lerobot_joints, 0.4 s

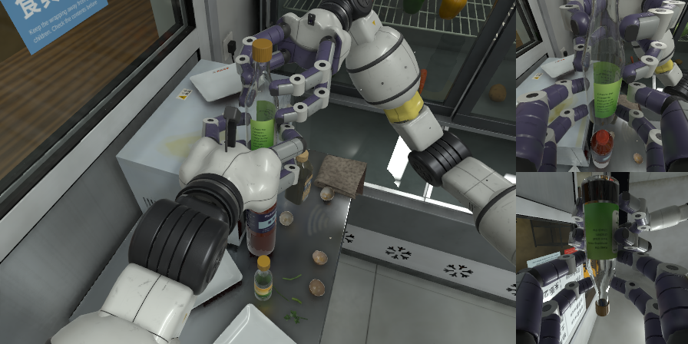R joints 77 30 -22 72 -55 88 50, 765 -206 510, -8 99 -11, -100 -8 0, 54, tips 30 -41 234, 29 38 234, -29 28 232, -29 -29 232. L joints 107 24 -82 95 -83 35 -80, 763 -189 416, 35 -86 -36, -93 -38 1, 51, tips 29 39 233, 29 -38 234, -29 -39 234, -29 38 234. Torso joints 464. Camera 467 187 871, 41 -51 -76, -78 -62 0
{"right_j1.pos": 77.0, "right_j2.pos": 29.7, "right_j3.pos": -22.3, "right_j4.pos": 72.4, "right_j5.pos": -54.9, "right_j6.pos": 88.2, "right_j7.pos": 49.7, "right_grip.pos": 27, "right_thumb_x.pos": 29.6, "right_thumb_y.pos": -40.7, "right_thumb_z.pos": 233.5, "right_index_x.pos": 29.5, "right_index_y.pos": 38.4, "right_index_z.pos": 234.1, "right_middle_x.pos": -29.5, "right_middle_y.pos": 28.0, "right_middle_z.pos": 231.9, "right_ring_x.pos": -29.5, "right_ring_y.pos": -28.9, "right_ring_z.pos": 232.4, "left_j1.pos": 107.0, "left_j2.pos": 23.9, "left_j3.pos": -81.8, "left_j4.pos": 94.6, "left_j5.pos": -82.7, "left_j6.pos": 35.0, "left_j7.pos": -79.9, "left_grip.pos": 25, "left_thumb_x.pos": 29.5, "left_thumb_y.pos": 38.6, "left_thumb_z.pos": 232.8, "left_index_x.pos": 29.5, "left_index_y.pos": -37.6, "left_index_z.pos": 234.3, "left_middle_x.pos": -29.5, "left_middle_y.pos": -38.8, "left_middle_z.pos": 234.2, "left_ring_x.pos": -29.5, "left_ring_y.pos": 38.4, "left_ring_z.pos": 234.3, "t1.pos": 463.5}

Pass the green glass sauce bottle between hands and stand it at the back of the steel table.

{"right_j1.pos": 77.5, "right_j2.pos": 30.6, "right_j3.pos": -21.9, "right_j4.pos": 70.7, "right_j5.pos": -54.1, "right_j6.pos": 89.8, "right_j7.pos": 48.7, "right_grip.pos": 31, "right_thumb_x.pos": 29.6, "right_thumb_y.pos": -46.3, "right_thumb_z.pos": 233.6, "right_index_x.pos": 29.5, "right_index_y.pos": 44.0, "right_index_z.pos": 233.8, "right_middle_x.pos": -29.5, "right_middle_y.pos": 33.3, "right_middle_z.pos": 231.4, "right_ring_x.pos": -29.5, "right_ring_y.pos": -34.7, "right_ring_z.pos": 232.6, "left_j1.pos": 107.0, "left_j2.pos": 24.0, "left_j3.pos": -81.8, "left_j4.pos": 94.8, "left_j5.pos": -83.0, "left_j6.pos": 34.8, "left_j7.pos": -79.9, "left_grip.pos": 18, "left_thumb_x.pos": 29.5, "left_thumb_y.pos": 21.0, "left_thumb_z.pos": 227.6, "left_index_x.pos": 29.5, "left_index_y.pos": -5.5, "left_index_z.pos": 223.0, "left_middle_x.pos": -29.5, "left_middle_y.pos": -5.6, "left_middle_z.pos": 222.8, "left_ring_x.pos": -29.5, "left_ring_y.pos": 5.0, "left_ring_z.pos": 222.8, "t1.pos": 463.6}
